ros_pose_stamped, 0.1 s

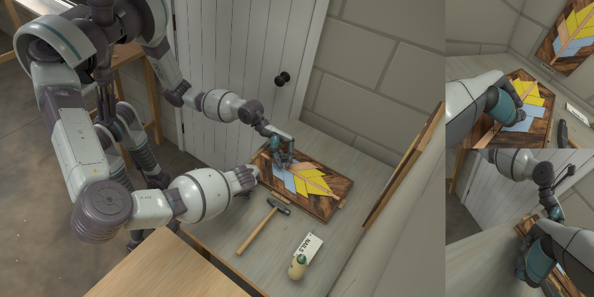R 587 -5 862, 17 10 -98, -11 99 8, 2, tips 24 42 133, 27 74 135, 9 55 92. L 668 138 911, 41 -72 -56, -83 -55 10, 0, tips 22 -44 153, 24 -72 155, 8 -54 93. Base. Camera 787 -750 1897, -27 63 -73, 90 43 3
right_pose: {position: {x: 0.5870, y: -0.0052, z: 0.8624}, orientation: {x: -0.053, y: 0.994, z: 0.047, w: 0.087}}
right_gripper: {position: 0.0019}
right_thumb: {thumb_x: 0.0237, thumb_y: 0.0421, thumb_z: 0.1330}
right_index: {index_x: 0.0267, index_y: 0.0742, index_z: 0.1351}
right_middle: {middle_x: 0.0088, middle_y: 0.0546, middle_z: 0.0924}
left_pose: {position: {x: 0.6677, y: 0.1380, z: 0.9106}, orientation: {x: 0.787, y: -0.398, z: 0.393, w: 0.260}}
left_gripper: {position: 0.0000}
left_thumb: {thumb_x: 0.0218, thumb_y: -0.0438, thumb_z: 0.1532}
left_index: {index_x: 0.0242, index_y: -0.0725, index_z: 0.1547}
left_middle: {middle_x: 0.0085, middle_y: -0.0543, middle_z: 0.0929}
base: {forward: 0.0000, left: 0.0000, turn_left: 0.000}

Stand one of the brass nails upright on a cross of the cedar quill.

right_pose: {position: {x: 0.5870, y: -0.0052, z: 0.8584}, orientation: {x: -0.053, y: 0.994, z: 0.047, w: 0.087}}
right_thumb: {thumb_x: 0.0238, thumb_y: 0.0422, thumb_z: 0.1330}
right_index: {index_x: 0.0266, index_y: 0.0737, index_z: 0.1351}
right_middle: {middle_x: 0.0088, middle_y: 0.0545, middle_z: 0.0917}
left_pose: {position: {x: 0.6677, y: 0.1382, z: 0.9106}, orientation: {x: 0.787, y: -0.397, z: 0.393, w: 0.260}}
left_thumb: {thumb_x: 0.0218, thumb_y: -0.0435, thumb_z: 0.1532}
left_index: {index_x: 0.0242, index_y: -0.0726, index_z: 0.1547}
left_middle: {middle_x: 0.0085, middle_y: -0.0543, middle_z: 0.0933}
